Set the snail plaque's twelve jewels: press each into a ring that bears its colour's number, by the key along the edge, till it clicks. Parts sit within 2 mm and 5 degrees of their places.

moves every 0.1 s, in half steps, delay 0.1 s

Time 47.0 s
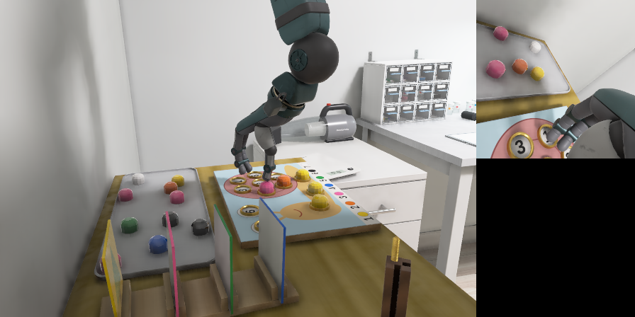C517 R507558415499600501432498573042t515518624i521575625m504576625e515420412

R502526498
Rt501500501
hold
hold
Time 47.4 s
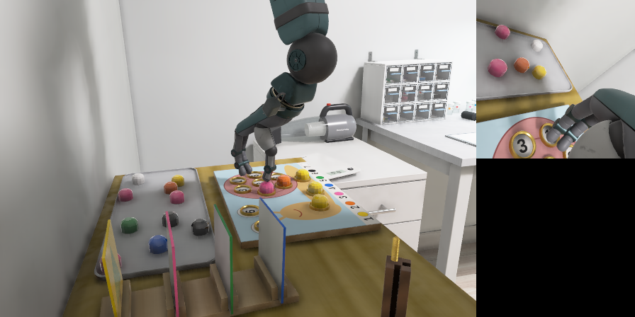C517 R507558415500600500432500573041t514519623i521575625m504576625e515420411

R500506502t501503501i500495500m501495500
R498488498
R483480479506492507500t501504501m500495500
R470478456508484506500t501502500m500499500
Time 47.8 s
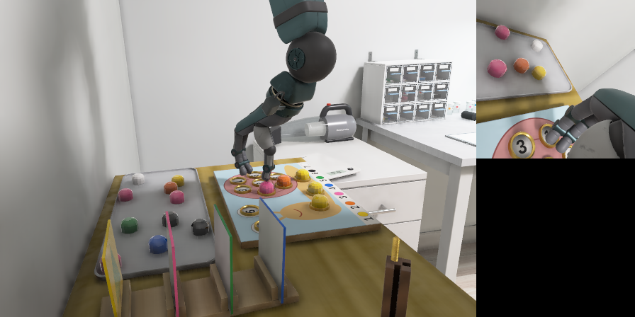C517 R506557414499600500431499573034t515521624i521571625m504571625e513418410

R453486435508476506500t501506499i499495499m500498499
R440496425506470507500t500501500i499500500m500499500
R437500420506468507500i500501500
R436500418504468509500m500501500
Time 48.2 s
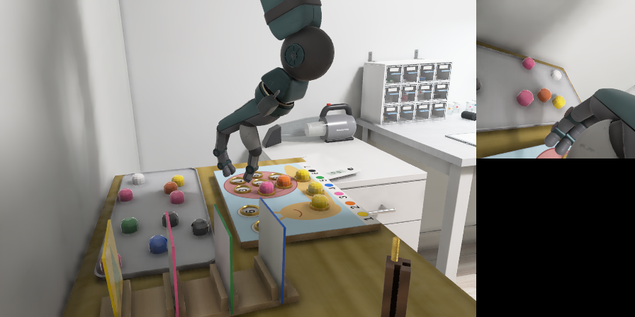C517 R495554401494600505419492558029t515525624i521568625m504569625e502419397

R436500416504470509500
R434502416504470509500
R434500416502470508500
R436500416502472508500
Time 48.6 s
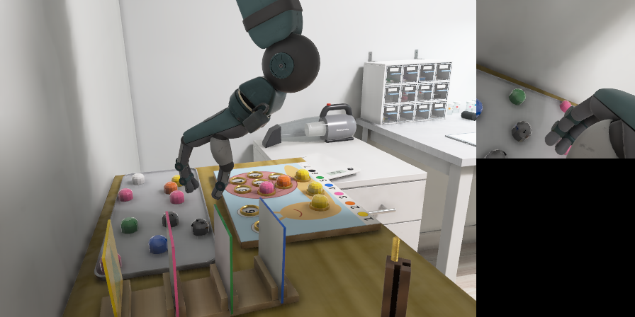C517 R481554383487599506408485537031t515524624i521570625m504570625e493421380

R436500418502474510500
R436502418502474508500
R436504418499476504500
R439508421498478502500
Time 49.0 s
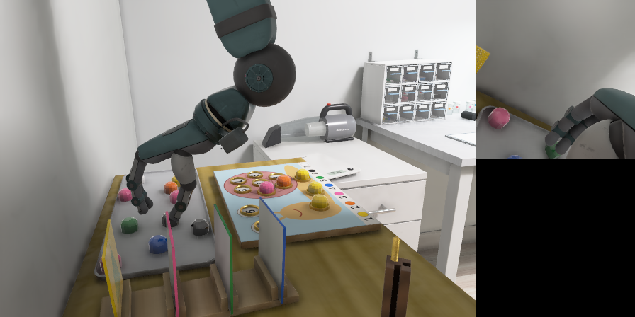C517 R467555366480598504404480518031t515524624i521570625m504570625e489422363

R456516442500484502500
R476520466500490500500
R490512484
hold
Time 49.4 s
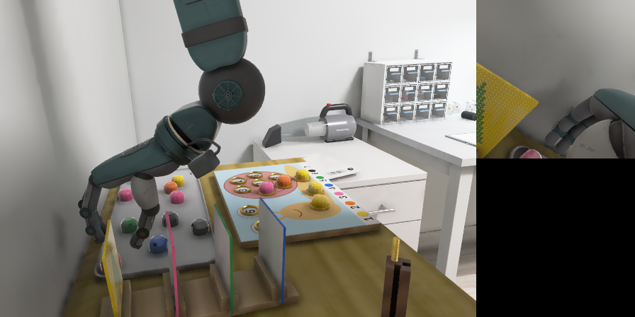C517 R459558355480598502402480508031t515524624i521570625m504570625e488425356

hold
R500500500
R498504500
R496518501
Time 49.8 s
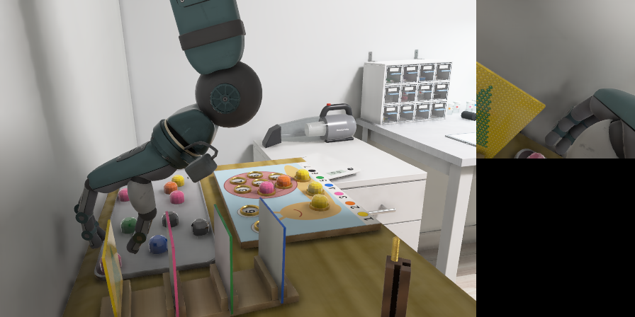C517 R459558355480598502402479508031t515524624i521570625m504570625e488425356

R494530501
R494528501
R498516500
R504506501499500496500
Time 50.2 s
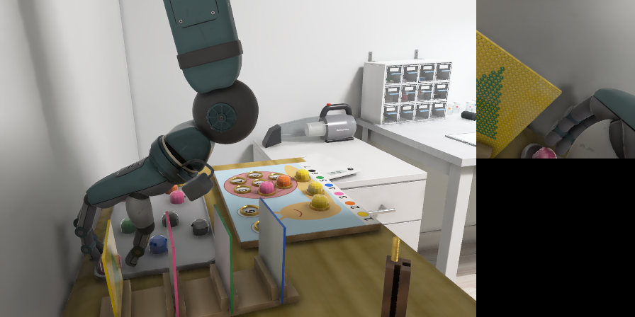C517 R458564355480598502402480508031t515524624i521570625m504570625e489430356

R511504502498502492500
R509504504499502486500
R505504503500500480500
R502504502499500478500m500499501
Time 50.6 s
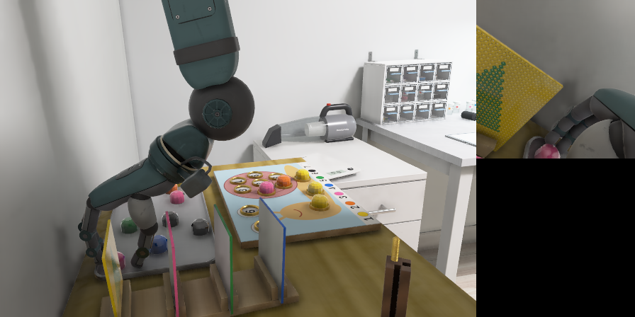C517 R460564356489599501401489509031t515524624i521570625m504571625e488427357

R500504502498500482500
R498500500500500490500
R498500500499500496500
hold
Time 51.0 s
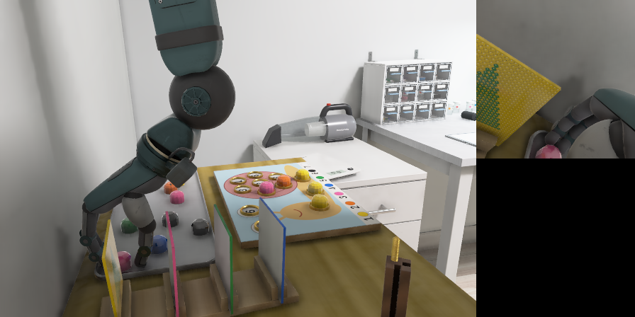C517 R460565356498600500400498509031t515524625i521570625m504570626e488425357

hold
Rt500505500i500495500m500494500
hold
Rt500505500i500495500m500494499
Rt500505500i500495500m500494499
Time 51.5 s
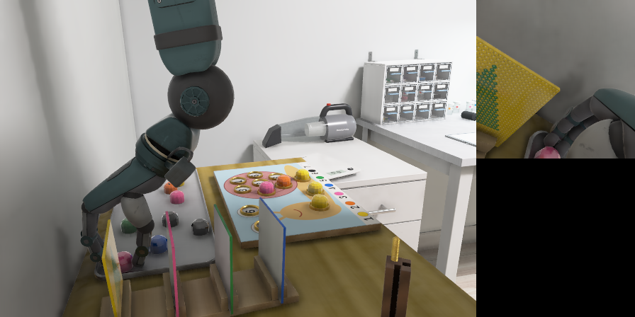C517 R460565356498600500400498509023t515527625i521566625m504565626e488425357

Rt499500500i500495500m500499500
Rt500504498i500498499m500499499
Rt501510497i500497498m500497498
Rt501513496i499495498m500496498
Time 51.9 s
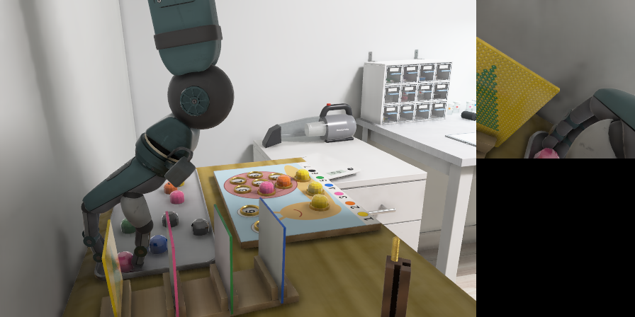C517 R460565356498600500400498509021t515528624i521564625m504564625e488425357

R500496500t501509498i499495499m500497499
R503476503
R508454510500502500500t500508498
R528450535500510500500
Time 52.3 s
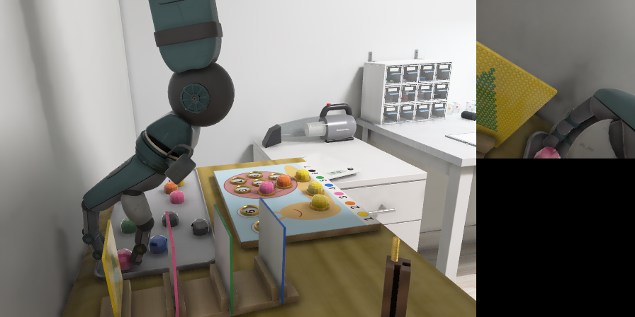C517 R460561356498600500400498510020t516529624i521564625m504564625e488420358

R548458559500518500500
R560474575500522500500t500510498i500494498m500496499
R563490580500524500500t500511498i500493498
R566500582500526500500t500512497i500492498m501495498
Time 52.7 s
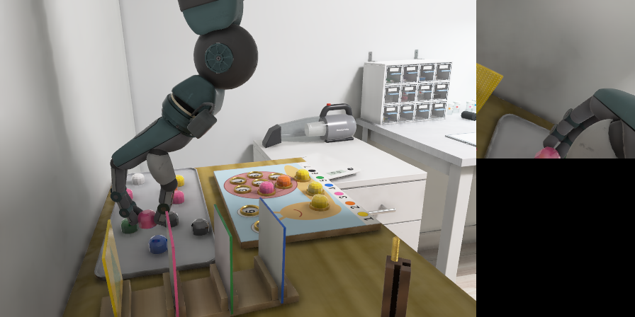C517 R471554369498600500403498523019t515529624i521564625m504564625e491414370

R568502583500528500500
R568502583500530498500t500511497i499493498
R566500584500530498500t500512496
R566500586502530500500
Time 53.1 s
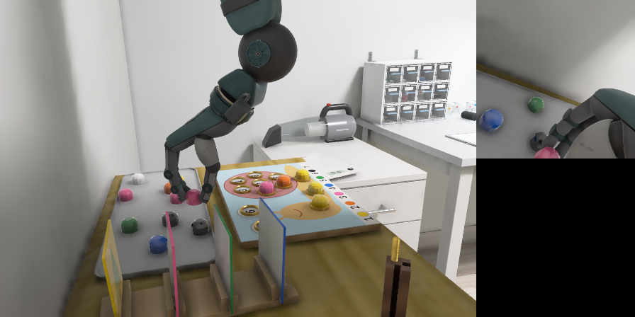C517 R485554386498600500410499543019t515529624i521564625m504563625e497416387

R568500585502530500500
R568500583500532500500t501512497
R568500583500532500500
R568500583502532500500
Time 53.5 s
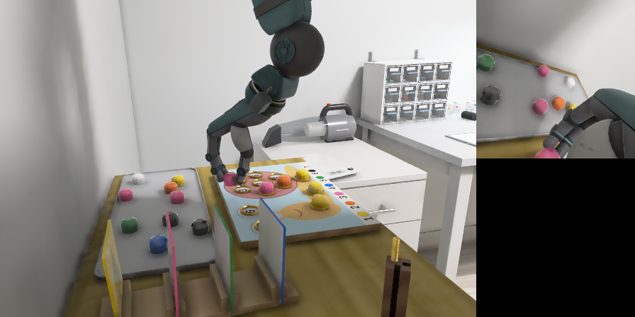C517 R499554404498600500423498563019t515529624i521564625m504563625e508417404

R568500585502532500500
R568504583500532500500
R565508578500530498500
R548514557500520498500
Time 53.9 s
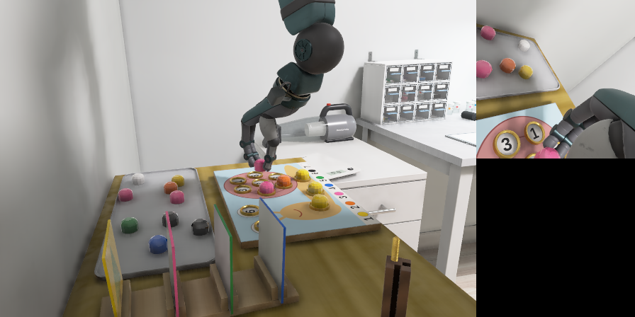C517 R513555421498600501440498580019t515529624i521563625m504563625e523417418

R527514531502510500500
R513510511502504500500t500510498i500494498m500496499
Rt500508498i500495498m500497499
R502500502
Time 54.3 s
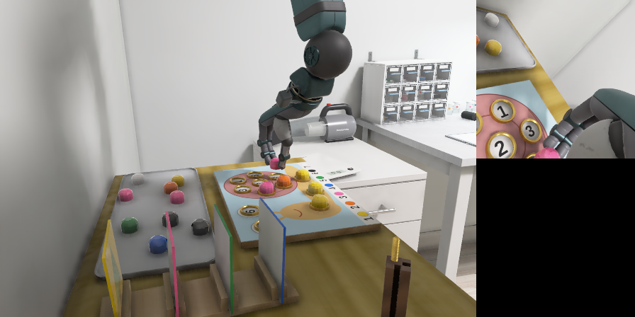C517 R518557427499600501446498584019t515529624i521563625m504563625e527419421

hold
R500502500
R500512500
R500524500
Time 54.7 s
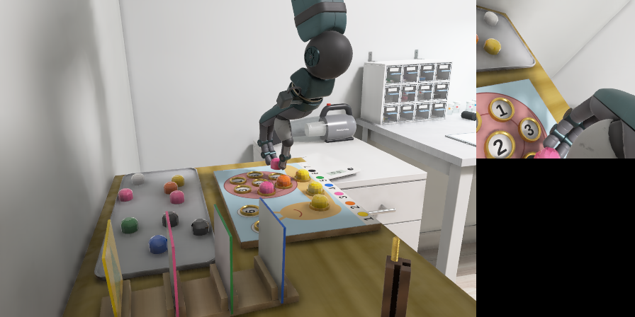C517 R518558427499600501446498584020t515529624i521564625m504564625e527420421

R500522500
R500514500
R500508498
hold
